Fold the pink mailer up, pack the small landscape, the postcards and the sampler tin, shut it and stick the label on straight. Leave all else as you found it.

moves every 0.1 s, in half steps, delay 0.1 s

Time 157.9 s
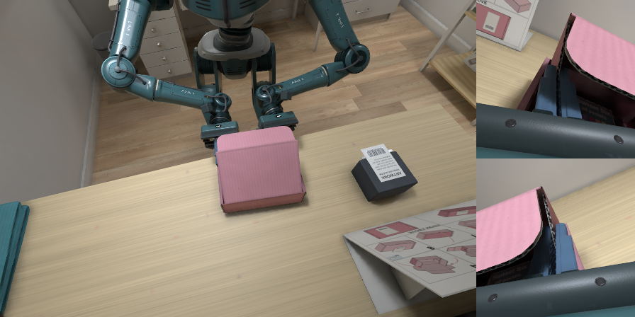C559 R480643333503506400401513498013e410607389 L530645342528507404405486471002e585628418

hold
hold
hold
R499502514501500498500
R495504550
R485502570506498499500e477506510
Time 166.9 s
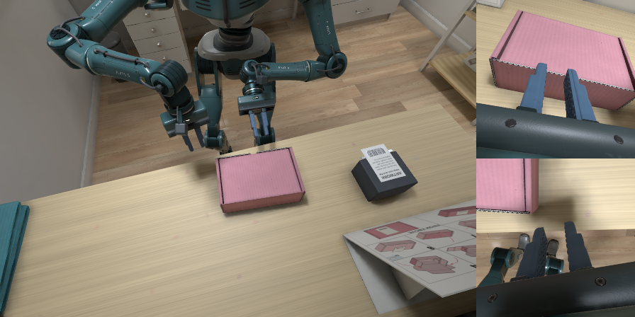C559 R457637349507598484409500459022e383583394 L511647359514534407401500485022e574640429

R393492547e406486581
R393490547500498500500e417488587
R394490548500498500500e424486595
R394492548498500499500
R401492546
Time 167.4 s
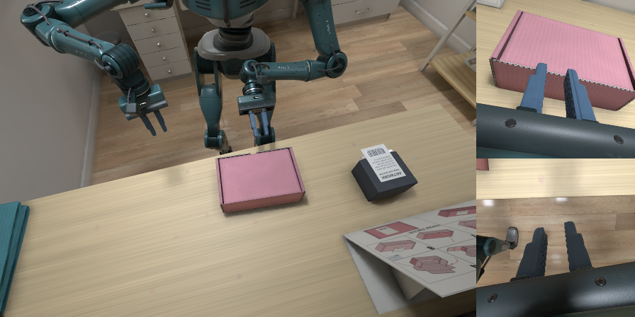C559 R431635360508598482409500458022e365580413 L511647359514534407401500485022e574640429

R436494528
hold
hold
hold
B500500501
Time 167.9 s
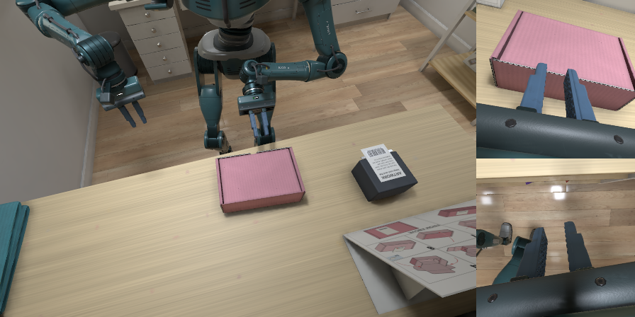C559 R418634366509598481409500459022e357579428 L511647359514534407401500485022e574640429

B499500511
B499499528
B498498545
R500500500 B497497555
B497497558
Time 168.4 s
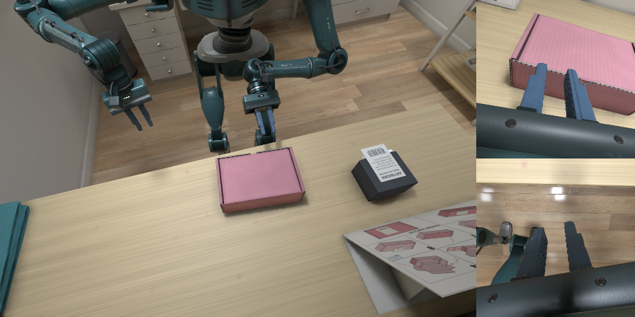C559 R425634362510598482412500452022e360579418 L518647361521534408403500477022e576640436

B497498552
B498499538
B499499520
hold
hold
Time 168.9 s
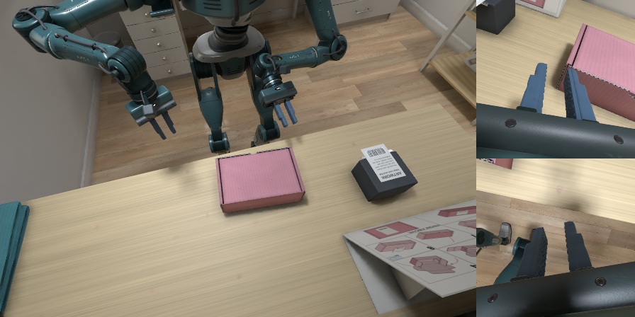C559 R442634355512598484421500438022e369579400 L534647369536534413408500462022e579640452

hold
hold
R526510452488488490478 L542494493510514475518
R547520412477478481500 L582488484519526448500
R538516433483484486500 L602488479522532438500
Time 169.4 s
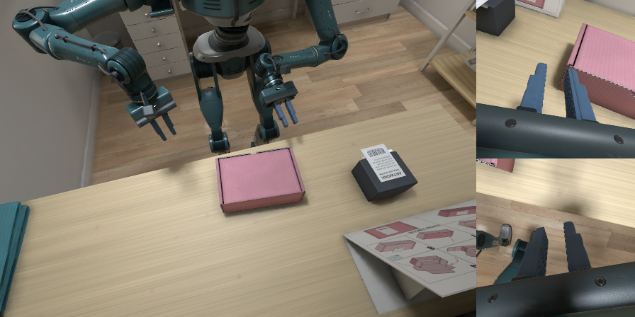C559 R445635348518596479425500434012e371580397 L540646368534534412406513468026e589634453

R514504476 L600488481522532438500e601408515
L599486482520532439500e590402519
L600486481523532439500
L600488481523532439500
L599486482520532439500
